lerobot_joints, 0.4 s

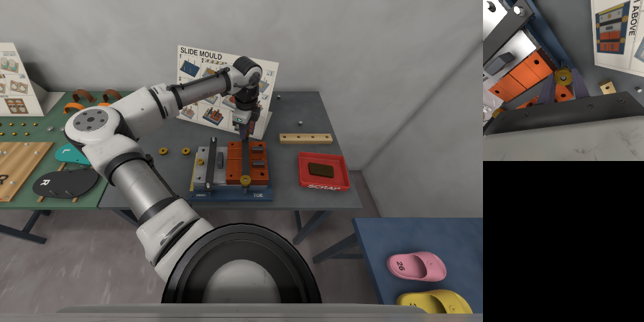R joints -51 95 91 106 -94 -88 57, 732 -12 105, 1 0 -100, 93 -37 1, 31. Torso joints 647. Base. Head 0 54. Camera 242 0 608, 58 0 -81, 0 -100 0
{"j1.pos": -51.4, "j2.pos": 95.3, "j3.pos": 90.9, "j4.pos": 105.8, "j5.pos": -94.3, "j6.pos": -87.6, "j7.pos": 57.1, "grip.pos": 28, "t1.pos": 646.9, "forward.pos": 0.0, "left.pos": 0.0, "turn_left.pos": 0.0, "pan.pos": 0.1, "tilt.pos": 54.4}

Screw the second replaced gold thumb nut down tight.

{"j1.pos": -51.2, "j2.pos": 93.1, "j3.pos": 89.8, "j4.pos": 105.6, "j5.pos": -92.9, "j6.pos": -89.4, "j7.pos": 108.1, "grip.pos": 0, "t1.pos": 649.4, "forward.pos": 0.0, "left.pos": 0.0, "turn_left.pos": 0.0, "pan.pos": -0.1, "tilt.pos": 54.3}
